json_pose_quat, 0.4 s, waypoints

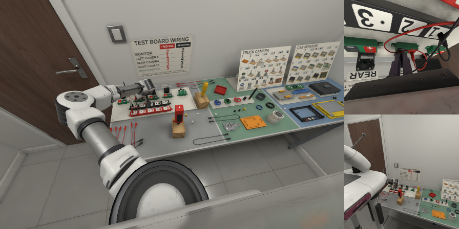R 906 82 59, 54 30 -78, -48 88 0, 8. Base. Head -11 52. Camera 243 -15 655, 60 -12 -79, -20 -98 0
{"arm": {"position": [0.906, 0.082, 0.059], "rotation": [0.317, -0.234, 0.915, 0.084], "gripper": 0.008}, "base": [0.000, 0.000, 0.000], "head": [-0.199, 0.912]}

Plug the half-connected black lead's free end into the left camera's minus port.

{"arm": {"position": [0.906, 0.082, 0.051], "rotation": [0.315, -0.235, 0.916, 0.084], "gripper": 0.000}, "head": [-0.198, 0.911]}
